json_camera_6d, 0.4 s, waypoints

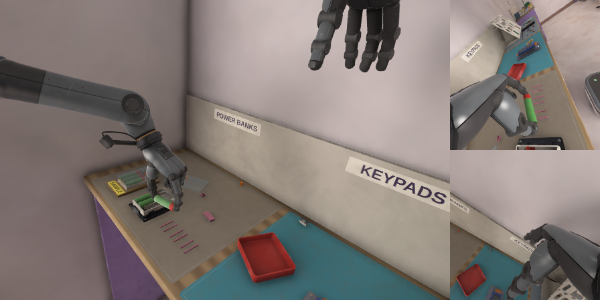R 165 -129 347, -7 91 42, 79 -20 58, 96, tips 17 -13 122, 29 106 124, 6 107 125, -18 107 121. L -147 121 604, -8 91 40, -90 -24 36, 39, tips 17 -10 123, 27 -85 125, 6 -45 64, -14 -43 57. Camera 457, 7 -91 -42
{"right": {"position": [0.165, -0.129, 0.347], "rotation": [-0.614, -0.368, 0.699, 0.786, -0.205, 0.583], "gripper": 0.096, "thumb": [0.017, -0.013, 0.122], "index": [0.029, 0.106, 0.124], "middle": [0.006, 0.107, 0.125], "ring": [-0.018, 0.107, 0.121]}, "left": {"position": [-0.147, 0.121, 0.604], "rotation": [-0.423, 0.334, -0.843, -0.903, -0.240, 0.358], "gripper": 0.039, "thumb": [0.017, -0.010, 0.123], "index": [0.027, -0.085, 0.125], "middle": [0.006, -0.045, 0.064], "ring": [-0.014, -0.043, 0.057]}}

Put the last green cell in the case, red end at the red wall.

{"right": {"position": [0.165, -0.129, 0.347], "rotation": [-0.614, -0.368, 0.699, 0.786, -0.206, 0.582], "gripper": 0.096, "thumb": [0.017, -0.013, 0.122], "index": [0.029, 0.106, 0.124], "middle": [0.006, 0.107, 0.125], "ring": [-0.018, 0.107, 0.121]}, "left": {"position": [-0.169, 0.116, 0.625], "rotation": [0.121, 0.411, -0.903, -0.990, -0.017, -0.140], "gripper": 0.023, "thumb": [0.019, -0.023, 0.122], "index": [0.026, -0.074, 0.124], "middle": [0.006, -0.045, 0.064], "ring": [-0.013, -0.043, 0.057]}}
